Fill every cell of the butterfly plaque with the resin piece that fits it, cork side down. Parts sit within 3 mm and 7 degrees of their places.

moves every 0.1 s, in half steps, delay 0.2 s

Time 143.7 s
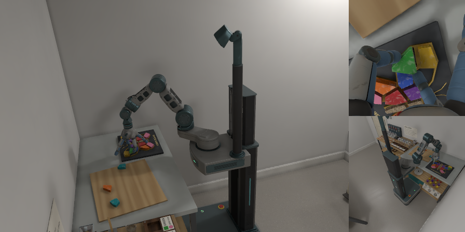C524 R409743678500600500441500581036t500473658i615500646m500528658r386500646e464632676

hold
hold
hold
R504502501500498500500
R507506501
R506508500
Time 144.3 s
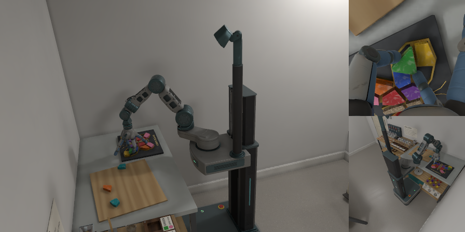C524 R408744680500600500443500582036t500473658i615500646m500528658r386500646e464632676

R501510498
R500510500
R500508500
R500510500
R500512500
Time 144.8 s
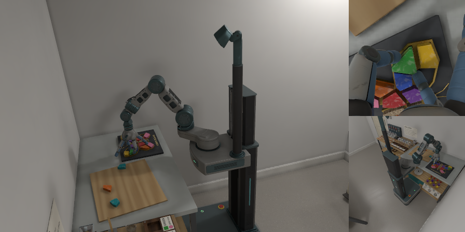C524 R409746680500600500442500581036t500473658i615500646m500528658r386500646e463633676

R500510500
hold
hold
Rt500502499m500497499
R500500500t500499500m500499500
